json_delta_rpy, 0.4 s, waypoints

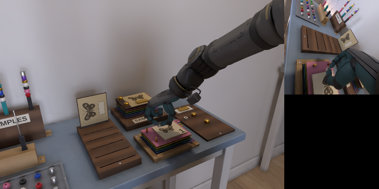R 465 -56 72, 0 0 -100, 80 60 0, 3, tips 15 27 91, 15 48 92, 5 38 54. Base. Camera 48 268 399, 77 -50 -40, -55 -84 -2

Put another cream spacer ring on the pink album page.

{"arm": {"position": {"x": -19.6, "y": 23.5, "z": -11.8}, "rotation": {"roll": 0.0, "pitch": 0.3, "yaw": -1.7}, "grip": 0.00, "thumb": {"thumb_x": 0.4, "thumb_y": 3.2, "thumb_z": -2.0}, "index": {"index_x": 0.8, "index_y": -4.5, "index_z": -2.2}, "middle": {"middle_x": 0.0, "middle_y": 0.0, "middle_z": -0.1}}}
